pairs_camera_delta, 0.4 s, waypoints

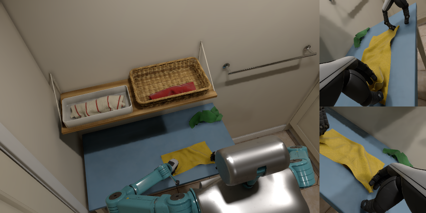R 334 343 1452, -16 66 73, -34 -73 59, 39, tips 15 20 125, 21 74 126, 4 74 125. L 79 380 1420, 4 61 79, -42 73 -54, 29, tips 15 -25 124, 21 -69 125, 4 -69 125. Base. Camera 1386, -3 -61 -79

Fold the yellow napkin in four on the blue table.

R: position x=-6 y=-4 z=+4 rotation rx=-0.1 ry=+0.0 rz=+0.0 grip=-11 thumb thumb_x=+0 thumb_y=+6 thumb_z=+0 index index_x=+0 index_y=-6 index_z=+0 middle middle_x=+0 middle_y=-5 middle_z=+0 | L: position x=+0 y=+0 z=+0 rotation rx=+0.0 ry=-0.1 rz=+0.0 grip=-19 thumb thumb_x=+1 thumb_y=-10 thumb_z=-2 index index_x=+0 index_y=+7 index_z=-1 middle middle_x=+0 middle_y=+5 middle_z=-1 | base forward=+0 left=+0 turn_left=+0.0
